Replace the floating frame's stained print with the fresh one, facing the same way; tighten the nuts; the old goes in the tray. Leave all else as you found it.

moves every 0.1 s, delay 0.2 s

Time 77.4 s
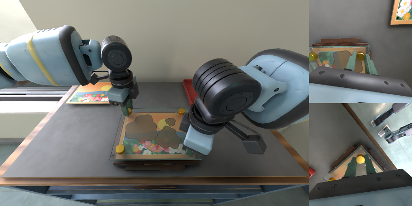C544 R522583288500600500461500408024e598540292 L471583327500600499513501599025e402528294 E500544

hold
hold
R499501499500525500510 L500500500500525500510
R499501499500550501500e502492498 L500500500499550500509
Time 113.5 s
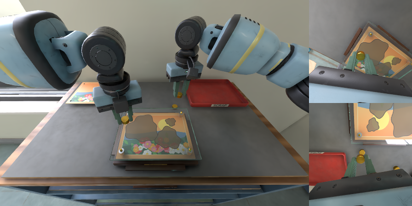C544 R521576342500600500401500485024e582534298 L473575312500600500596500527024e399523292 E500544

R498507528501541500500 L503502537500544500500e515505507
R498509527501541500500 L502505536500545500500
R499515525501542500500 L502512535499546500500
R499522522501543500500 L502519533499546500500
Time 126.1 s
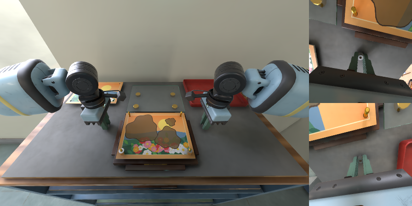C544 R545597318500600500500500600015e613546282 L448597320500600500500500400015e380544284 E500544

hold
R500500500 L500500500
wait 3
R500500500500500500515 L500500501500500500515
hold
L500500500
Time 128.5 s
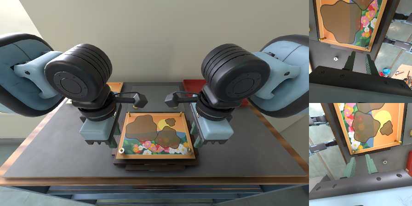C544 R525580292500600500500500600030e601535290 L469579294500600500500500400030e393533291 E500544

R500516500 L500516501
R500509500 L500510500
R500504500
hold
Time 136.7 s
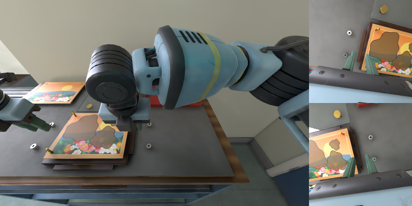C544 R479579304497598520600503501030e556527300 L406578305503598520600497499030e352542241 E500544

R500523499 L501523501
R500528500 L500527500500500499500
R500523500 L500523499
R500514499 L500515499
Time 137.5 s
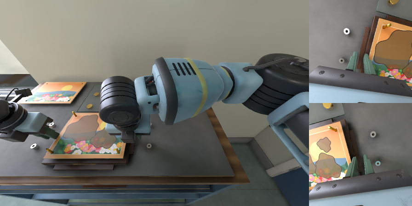C544 R479592303497598519600503500020e557535301 L406591306503598520600497499020e352545239 E500544

hold
R497500500 L503500500
R494500500 L506500500
R494500500 L506500500
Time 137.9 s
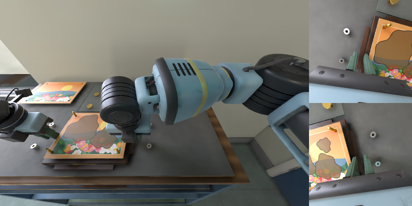C544 R479592303497598519600503500020e557535301 L406592306503598520600497499020e352545239 E500544

R496500500 L505500500
R497500500 L505500500500500500500
hold
L504500500
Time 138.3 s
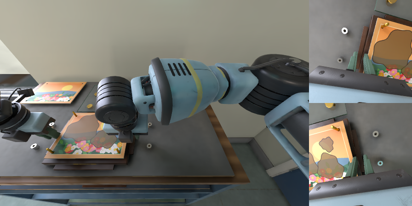C544 R477592303498598519600502500019e555535301 L408592306503598520600497500019e352545241 E500544

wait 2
R496500500 L505500500
R495499500 L506499500
R495497500 L506497500
R495492500 L506492500
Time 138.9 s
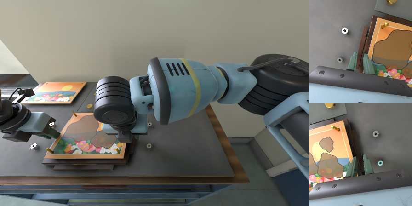C544 R477592303499598519600502499018e554535301 L408592306502598520600498500018e352545241 E500544

R495483500e498489499 L506484500
R495476499e499485498 L506477500e500497502
R495476499e499491498 L506478500e501494504
R495482500e500490498 L505483500
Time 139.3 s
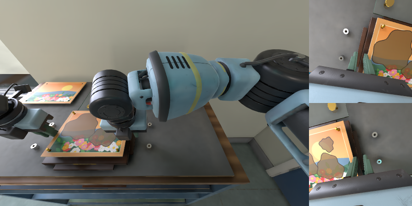C544 R477588303499598519600501499018e554533301 L408587306501598520600499501018e353544242 E500544

R494490500e500494499 L505490501
hold
hold
R495500499
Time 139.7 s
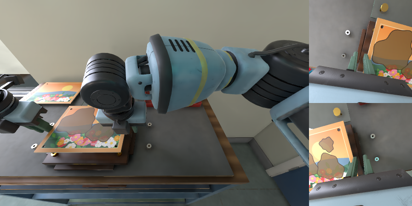C544 R477582304499598520600501499018e554530300 L408581306501598520600499500018e353543243 E500544

hold
R499497502 L509498503
R507493509 L517494510
R517491518 L528492519
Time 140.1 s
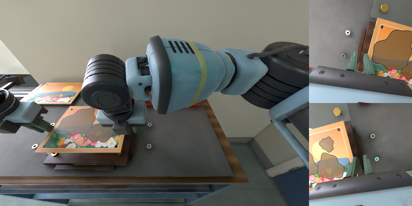C544 R477582304499598519600501499018e554530300 L408582306501598520600499500018e353543243 E500544

R528494527 L538494527
R534497532 L544497532
R536498533 L546499534
R537498533e536503495 L546499534501501499500e531496545
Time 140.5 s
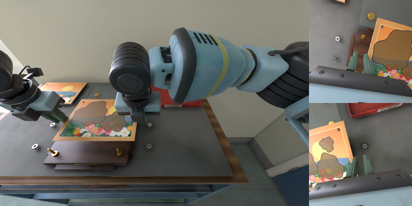C544 R488580313499598520600501499018e563530300 L419579315502598519600498500018e358542256 E500544

R537499533e533502494 L546499534e534495542
R537499533e530504493 L546499534e537495539
R537499533e527505493 L545500534
R537499533e525505493 L546499534
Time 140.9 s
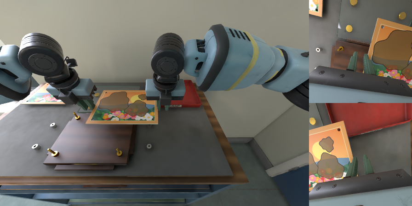C544 R505580328499598520600501499018e579531298 L437579330501598519600499500018e372541276 E500544

R537499533e521504493 L546499534
R537499533e519503493 L546498534
R537500533 L546499534
R537499534 L546499534
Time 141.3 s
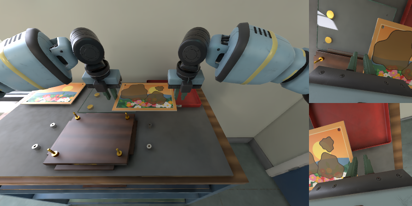C544 R523580342499598520600502499018e590533295 L455580345501598519600498500018e389539290 E500544

R537500533 L545499534
R536504532 L545503533
R535511531 L543510532
R527517525 L536517526
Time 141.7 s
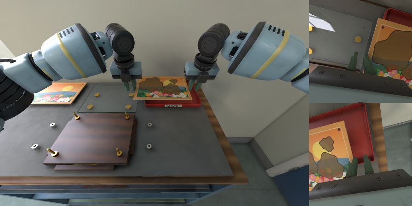C544 R541580357498598520600502499019e596535293 L472580360502598519600498500019e411539299 E500544

R515520515500499501500e500508501 L524520515
R504517507e500505500 L513517506
R498508502 L506508502
hold
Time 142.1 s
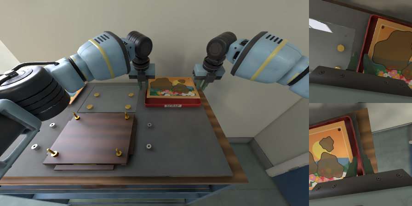C544 R552588366498598520600502499019e597539292 L483588369502598518600498500019e430541302 E500544

hold
hold
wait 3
R494503501499499502500 L502500501501500500500
R492506503499499503500 L500502502
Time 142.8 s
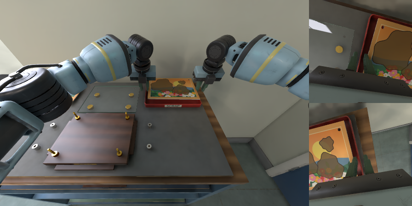C544 R552589367498598520600502499019e597540292 L484589369502598519600498500019e431542302 E500544

R492510502500499504500 L501504501500500501500
R494512501 L503506500500500502500
R498508500500499503500 L507504499
R499503499500499502500 L508502499
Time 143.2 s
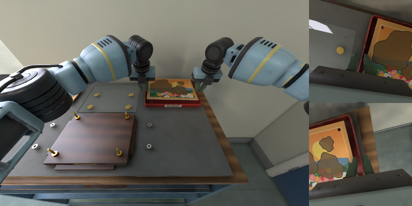C544 R551592367496598520600504499019e596541293 L483590370500598519600500501019e432543302 E500544

R498499499501499499500 L507505499500501496500
R497498500501499497500 L505508499500501495500
L504506499500500496500
hold
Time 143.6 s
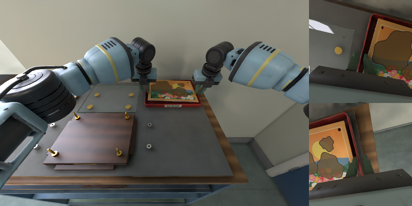C544 R552594367496598520600504500019e597543293 L484592370499598519600501501019e433544302 E500544

hold
hold
hold
R495504499 L503504500
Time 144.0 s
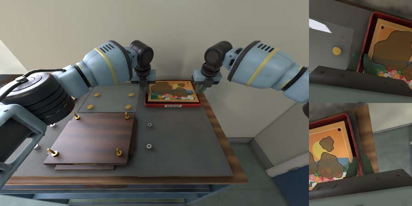C544 R552594368498598520600502500019e596542293 L484594370501598520600498501019e431545302 E500544

R495509499 L504509500
R495509500 L504509499
R496505500 L504505499e498500499
R495502500500499501500 L504502499
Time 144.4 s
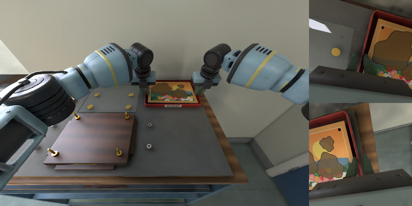C544 R552597367498598520600502500019e597543293 L484596370501598519600498501019e431546302 E500544

hold
hold
R498500499 L501499500
R499500499 L498499499
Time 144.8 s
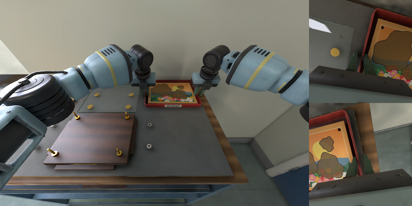C544 R552598368498598520600502500019e596544293 L484597370501598519600498501019e431546302 E500544

R500499500 L498500499
L498500500
R501500500
hold
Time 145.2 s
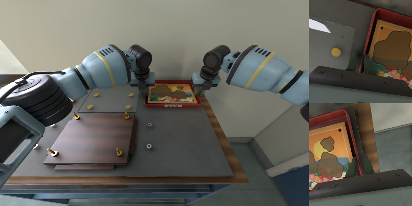C544 R552597368497598520600503500020e597544293 L483597370502598520600497501020e430546302 E500544

hold
hold
R500498500 L500498500
R500494500 L500495500
R500485500 L500485500
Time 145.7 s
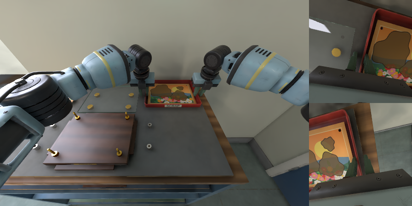C544 R552597367497598520600503500020e597544293 L483597370503598520600497501020e429546302 E500544

R498477500499497500500 L498477500500504500500
R485476500498481497500e487485505 L486477501498520502500
R471483501496464495500 L473483501496537505500
R463491502496456495500 L464491502495544505500
